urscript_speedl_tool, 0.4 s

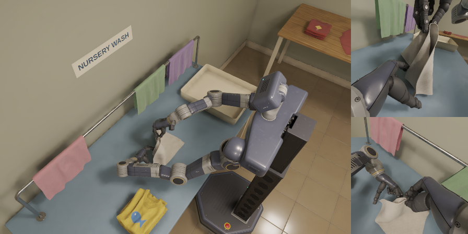R -68 1220 802, -11 97 -24, -95 -3 31, 0, tips 14 39 124, 26 48 125, 6 45 123, -10 43 56, -22 42 51. L -99 1364 747, 72 69 12, 8 9 -99, 96, tips 15 10 123, 24 -104 125, 6 -104 125, -10 -40 66, -21 -39 60. Base. Camera 2218, 2 79 61, 100 -3 0

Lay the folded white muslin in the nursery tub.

speedl(in_tool([0.000, 0.000, 0.000, 0.00, 0.00, 0.00]), a=5) # right
rq_move(255) # right
set_thumb([0.000, 0.000, 0.000]) # right
set_index([0.000, 0.000, 0.000]) # right
set_middle([0.000, 0.000, 0.000]) # right
set_ring([0.000, 0.000, 0.000]) # right
set_little([0.000, 0.000, 0.000]) # right
speedl(in_tool([0.004, 0.020, 0.020, 0.00, 0.00, 0.00]), a=5) # left
rq_move(0) # left
set_thumb([0.000, 0.000, 0.000]) # left
set_index([0.000, 0.000, 0.000]) # left
set_middle([0.000, 0.000, 0.000]) # left
set_ring([0.000, 0.000, 0.000]) # left
set_little([0.000, 0.000, 0.000]) # left
set_base([0.000, 0.000, 0.000])
